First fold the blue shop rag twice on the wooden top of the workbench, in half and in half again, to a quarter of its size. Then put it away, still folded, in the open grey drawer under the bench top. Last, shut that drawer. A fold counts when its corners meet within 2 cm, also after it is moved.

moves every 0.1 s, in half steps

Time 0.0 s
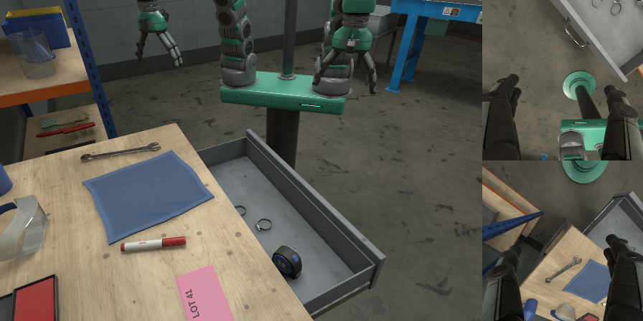C536 R430579503500600500593500463126t500425646i512574647m488574647e461494556 L567581451500600500407500537126t500575645i512426647m488426647e579497511

Lt500499500i500501500m500501500
R501500499t500501500i500499500m500499500 L496502499
R501502493500502500500i500499500m500499500 L486504495500502500500
R502504486499506501500 L468508490499506501500t500499500i500501500m500501500
R503508479497508503500t500508503i500494502m500494502 L448512486496508504500t500493503i500505502m500505502
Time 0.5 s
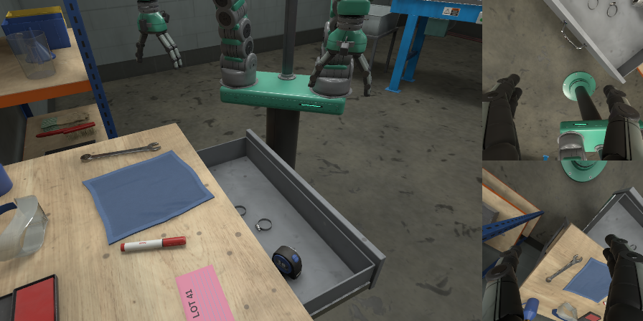C536 R431579501500600500592500461126t500426646i512573647m488573647e461494555 L563582450500600500408500539126t500574646i512427647m488427647e577498510

R504508471495510503500t500502500i500498500m500498500 L434514484495510503500t500497500i500503500m500503500
R504508469495512503500t500503500i500499500m500499500 L429516480495512503500t500495501i500504501m500504501
R502510467496512504500t500509502i500493502m500493502 L428516478495512506500t500488503i500510503m500510503
R502510467495512503500t500500499i500499499m500499499 L429516480495512506500t500499499i500502499m500502499
R504510469495510503500t500501499i500498499m500498499 L429516480495512503500t500500498i500501498m500501498
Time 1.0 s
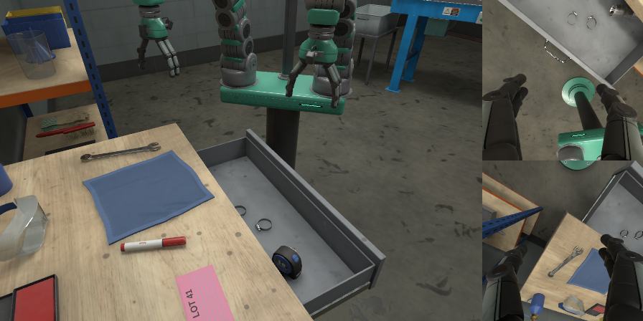C536 R432582493496600496587501451115t500435648i512566648m488566648e464496549 L544586445496600495413499549110t500563648i512436649m488436649e567502506

R504510469495510503500t500500498i500499498m500499498 L429518480495510503500t500502497i500499498m500499498
R502510467495512503500i500497499m500497499 L428516481495510506500t500499499i500502499m500502499
R502510467495512503500t500503499i500496499m500496499 L428516481495512506500t500497500i500504500m500504500
R502510467495512503500t500503500i500495500m500495500 L429518480493512505500t500496500i500504500m500504500
R502508467495512503500t500504500i500495500m500495500 L429518480493512505500t500496500i500504500m500504500
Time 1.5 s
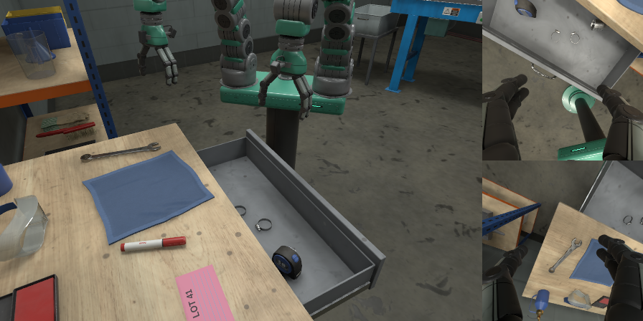C536 R432585483492599492581502441108t500437646i512561646m488561646e466499544 L522592438492599491419498559106t500562646i512439647m488439647e556508501

R504508469495510503500t500508500i500494500m500494500 L428516478493512505500t500492500i500504500m500504500
R504508469495510503500t500509500i500495500m500495500 L428514478493510505500t500497500i500505500m500505500
R505508467493512502500t500509500i500495500m500495500 L429516480495510503500t500494500i500504500m500504500
R505508467493512502500i500494500m500494500 L429518480495512503500t500494500i500505500m500505500
R502508467495510503500t500505500i500494500m500494500 L428516478492512503500t500492500i500504500m500504500
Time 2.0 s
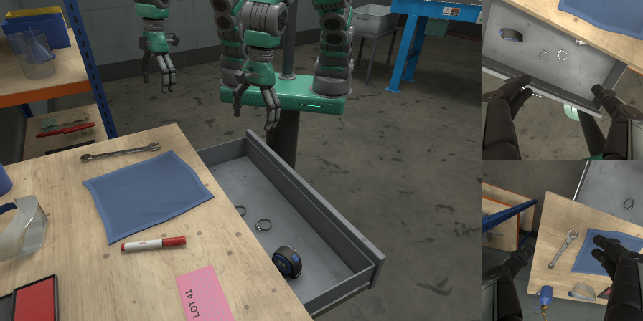C536 R434587474489599488574500433088t500448646i512553646m488553646e468502538 L503596432488598487426500568091t500553646i512445647m488445647e544516495

R502510467495510503500t500499500i500494500m500494500 L429516480492512503500i500505500m500505500
R502510467494512500500t500504500i500494500m500494500 L429520480493510505500t500494500i500505500m500505500
R504510469494512500500t500501500i500495500m500495500 L428516478493510505500i500505500m500505500
R504510469493510502500t500507499i500494500m500494500 L430516483493512505500t500494500i500505500m500505500
R504510469493510502500t500501500i500497500m500497500 L431518484493512505500i500505500m500505500
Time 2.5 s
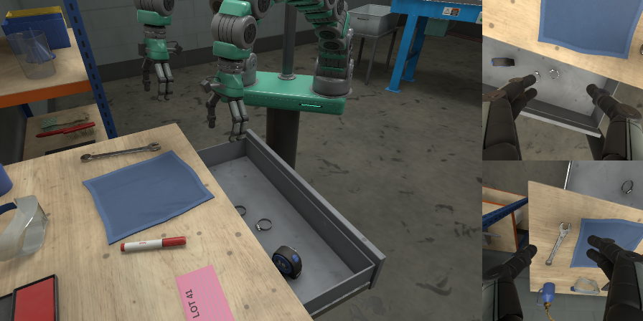C536 R434590465485598484566498425076t500452645i512545646m488545646e470505532 L483601427483597483434502575076t500545646i512452647m488452647e533526490

R503510470493512502500t500511500i500490500m500490500 L433516485492510503500t500495500i500505500m500505500
R503510470493512502500t500502500i500495500m500495500 L434518487493510502500t500501500i500505500m500505500
R504508469495510503500t500506500i500495500m500495500 L437516486493512502500t500496500i500505500m500505500
R505508467495510503500t500504500i500497500m500497500 L438518485493512502500i500505500m500505500
R504514469494510500500i500495500m500495500 L438522485495510503500i500505500m500505500
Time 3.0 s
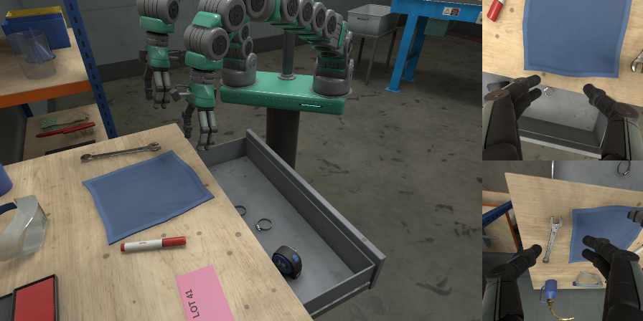C536 R435592457482597481559496419063t500459646i512538646m488538646e472509527 L467605423481596479441506581065t500541646i512459647m488459647e523539484

R501520472494508500500t500505500i500495500m500495500 L441524485493508505500t500496500i500505500m500505500
R499530480494506500500t500505500i500495500m500495500 L455536484496506502500t500495500i500505500m500505500
R499540489t500505500i500496500m500496500 L469544483t500495500i500505500m500505500
R500538494t500502500i500499500m500499500 L481540483499502501500t500495500i500505500m500505500
R499526499t500508498i500494499m500494499 L491528489t500495499
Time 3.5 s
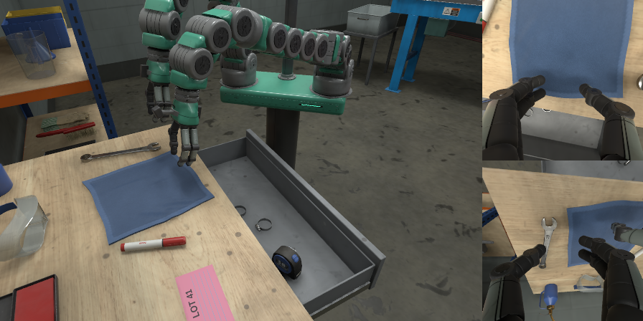C536 R435601452481596479555493417050t500465646i512532646m488532646e472514522 L456615418478595477445507583050t500534646i512466647m488466647e515557478

R497514500t500503500i500499500m500499500 L496514496t500488497i500509498m500509498
Rt500506499i500495499m500495499 Lt500499500i500502500m500502500
Rt500498501i500501501m500501501
hold
hold
Rt500499500i500501500m500501500
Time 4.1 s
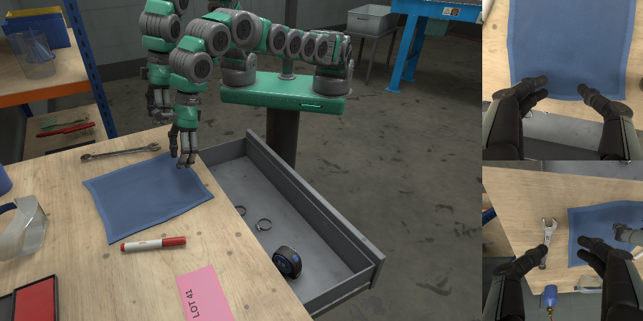C536 R435602452481596479555493417046t500468646i512531647m488531647e471515522 L455616418478595477445507583045t500532646i512469647m488469647e515558478

L499502499
L499512499
L501524499
L503536500
L504548501
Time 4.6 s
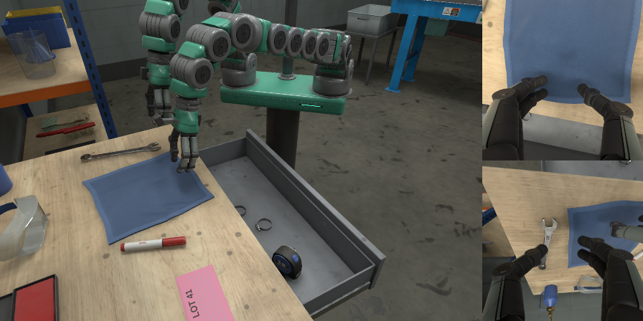C536 R435602452481596479555493417046t500468645i512531647m488531647e471515522 L455621418478595477445507583045t500532646i512469647m488469647e516558478

L503542500
L503530500
L500518500
L499508499
hold
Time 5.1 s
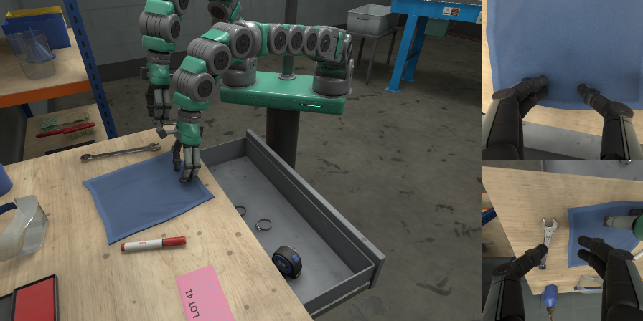C536 R435602452481596479555493417046t500468645i512531647m488531647e471515522 L456628418478595477445507583045t500532646i512469647m488469647e516559478

L500504500t500501500
hold
hold
L500504500497500497500
L499504499493500496500t500496499i500504499m500504499
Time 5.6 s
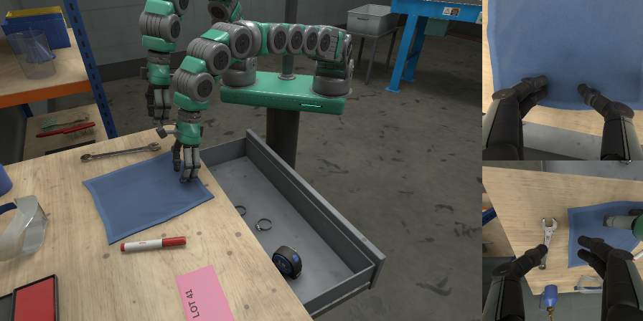C536 R435602452481596479555493417046t500468645i512531647m488531647e471515522 L456628418479595476445509583045t500532645i512469647m488469647e516558479

L497504500491500495500t500491499i500507499m500507499
L500506500493500493500t500489498i500509498m500509498
L501506501494500495500t500490498i500508499m500508499
L501504501496498496500t500492498i500507499m500507499
L500504500496498496500t500494499i500506499m500506499
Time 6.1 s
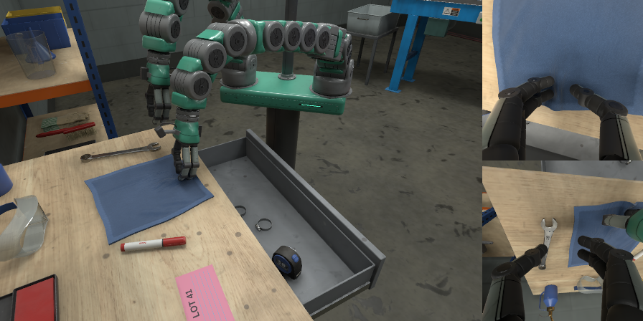C536 R435602452481596479555493417046t500468645i512531647m488531647e471515522 L456628418482594471445515582021t500518642i512480645m488480645e514557482

L500502500494500497500t500495499i500505499m500505499
L499500501493500496500t500496500i500504499m500505499
L500500500493500496500t500496500i500504500m500504500
L499502501494500495500m500504500
L500502500493500493500t500497500i500504500m500504500
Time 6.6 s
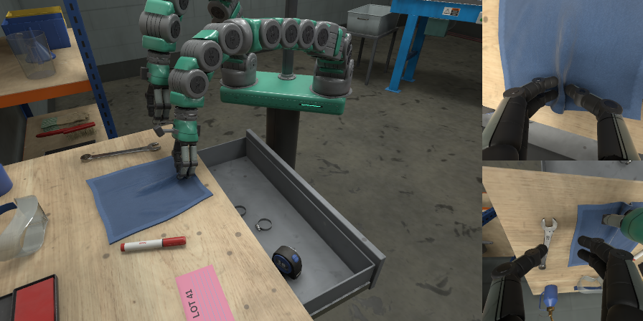C536 R435602452481596479555493417046t500468645i512531647m488531647e471515522 L455628418486593465446522581009t500512642i512486644m488486644e512557485

Lt500497500m500504500
Lt500497500i500504500m500504500
Lt500497500
Lt500497500i500504500m500504499
Lt500497500m500504499
Lt500497499i500504499m500505499
Lt500496499
Li500504499m500505499
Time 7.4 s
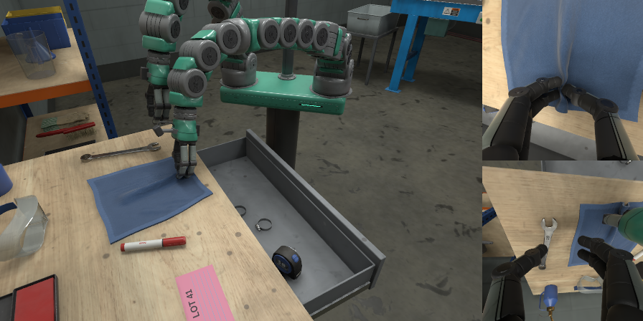C536 R435602452481596479555493417046t500468645i512531647m488531647e471515522 L455628418487592464447524581001t500509642i512491645m488490645e511557486

Lt500496499
Lt500496499m500505498
Lt500495499i500504499
Lm500506498
L503500503i500505498
L507496504t500495498i500506498
R501502496 L516492509m500507498
R502504486 L526488518
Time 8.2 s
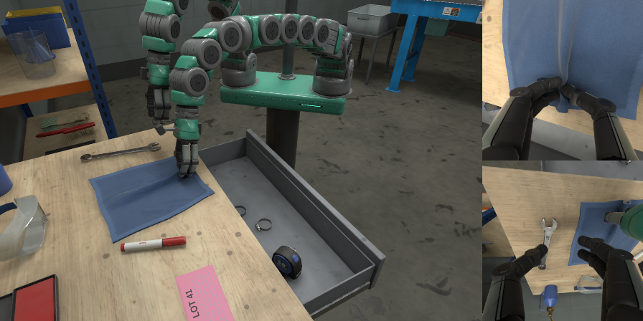C536 R435602452481596479555493417046t500468645i512531647m488531647e471515522 L457628419487592464447524581000t500508643i512491645m488490646e512554487

R504508469 L538484526t500494498
R504514447499500501500 L552490535i500506498
R505518432 L559492539
R506522427499500501500 L562498542m500507497
R509520424 L563496540
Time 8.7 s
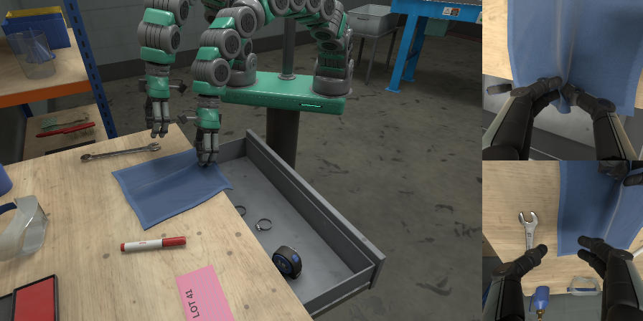C536 R436606439480596479555493417047t500468645i512531647m488531647e469524510 L470625427486592463447524581000t500508644i512491646m488490646e519538499

R508524422497500503500 L560496538
R509524424 L549500533
R508522422496500502500 L531498520t500493497
R506522425e490568442 L516502512
R506518430e501564442 L504498504
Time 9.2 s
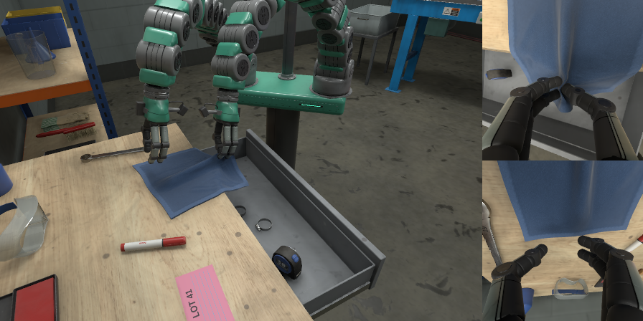C536 R438612416479595478555493417047t500468645i512531647m488531647e465542494 L483625436487592464447524581000t500508644i512491646m488490646e524530506

R505516443e509562449
R502512459497500503500e511550464 L500500500
R502510477e507532480 L500500500
R502502491e505510494
hold
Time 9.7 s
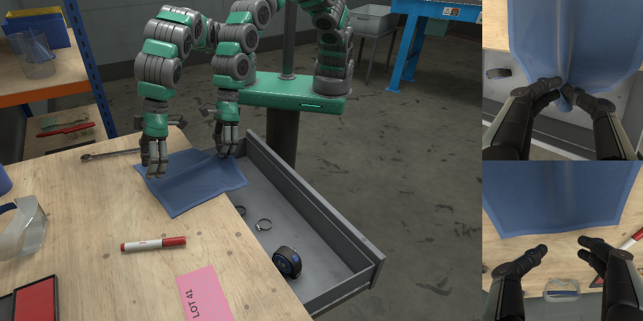C536 R439615407478595477555493417047t500468645i512531647m488531647e466554485 L483625436487592464447524581000t500508644i512491646m488490646e524530506

hold
R500500500
R501504499
R504514498500498500500
R508528500500496500500
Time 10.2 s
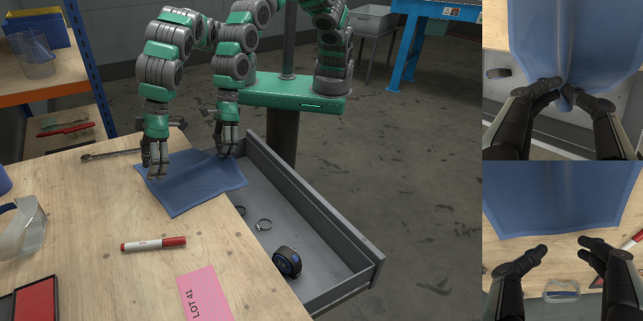C536 R440616407478595477555493417047t500468645i512531647m488531647e466554485 L483625436487592464447524581000t500508644i512491646m488490646e524530506

R514542499500494500500
R516548503500494500500
R510536501
R503528503
R500518500
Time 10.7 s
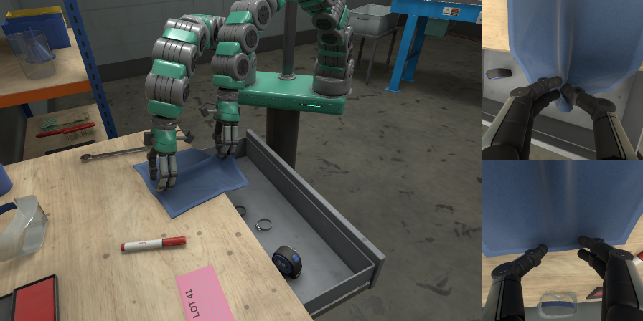C536 R442626407479595476558493419047t500468645i512531647m488531647e468554486 L483625436487592464447524581000t500508644i512491646m488490646e524530506

R500512500
hold
hold
R499504501497498497500t500502500i500498500m500498500
R499504501494500495500t500503500
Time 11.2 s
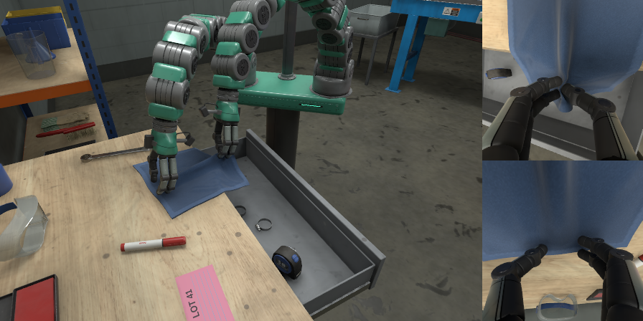C536 R442628407479595475559492419046t500468645i512531647m488531647e468554486 L483625436487592464447524581000t500508644i512491646m488490646e524530506

R497506500493500493500t500507499i500495499m500494499
R500506497493500493500t500510498i500491498m500491498
R501506499494500495500t500511498i500491498m500491498
R503506500494500497500t500509499i500492499m500493499
R501504499494500497500t500506499i500494499m500494499
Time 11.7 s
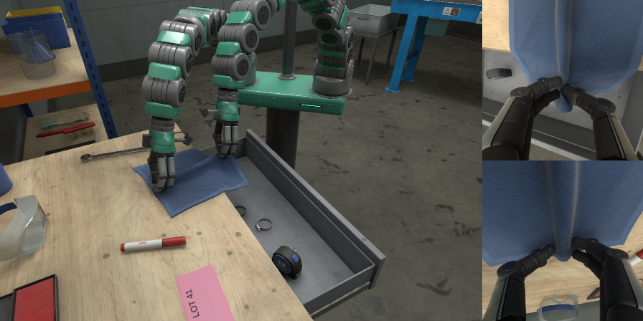C536 R442628407483594471558486420023t500481643i512521645m488521645e466550489 L483625436487592464447524581000t500508644i512491646m488490646e524530506

R500502497494498495500t500505499i500494499m500495499
R500502500494498495500t500504500i500495500m500495500
R499502501493500496500t500503500i500495500m500496500
R500502500491500495500t500503500i500496500m500496500
R500502500493500493500t500503500i500496499m500496499
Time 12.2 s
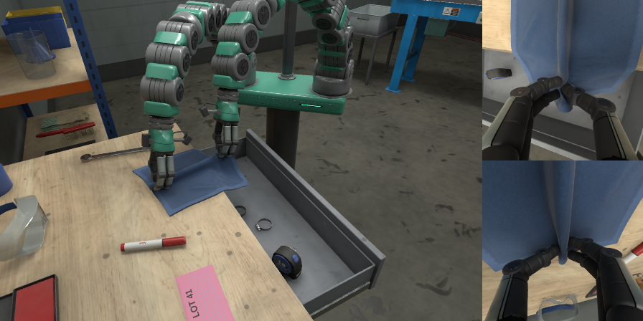C536 R442629407487593465558478421010t500488642i512514645m488514644e465548491 L483625436487592464447524581000t500508644i512491646m488490646e524530506

R500500500496500496500t500503500i500496499m500496499
Rt500502500i500496499
Rt500502500m500497500
Rt500502500i500497500
Ri500497500m500497500
Rt500503500i500496500
Rm500496499
Rt500504499i500496499
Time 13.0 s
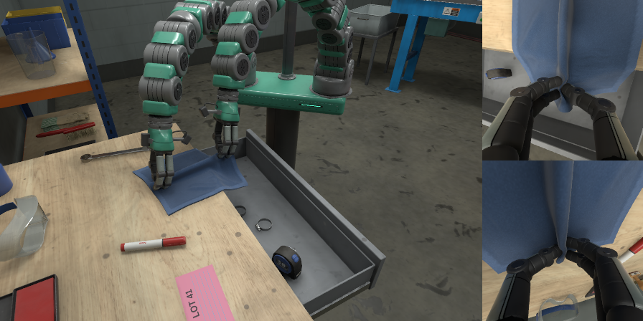C536 R442628407489592463557476422003t500491642i512511645m488511645e464547492 L483625436487592464447524581000t500508644i512491646m488490646e524530506

R499502499t500504499i500495499m500495499
hold
Rt500504499
R500502500t500505498i500495498m500495498
hold
R500500500 L500498500
R500494500499502499500 L499492499499500499500
R499482499497502500500 L500482497
R497462497494502500500 L500468497499502499500
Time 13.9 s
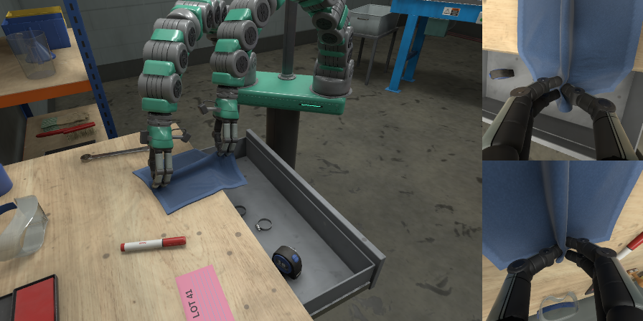C536 R442626407488592462556475421002t500491643i512510645m488510645e464546493 L482622436487592463447525581000t500508644i512491646m488490646e524529507

R497448497494504500500 L498454496499504499500
R497440497493506499500 L498448496497504500500
R498438496493504499500 L500446494497504500500i500507497
R498440496493504499500 L500444494499504499500
R498440496493506499500 L498444493497504497500
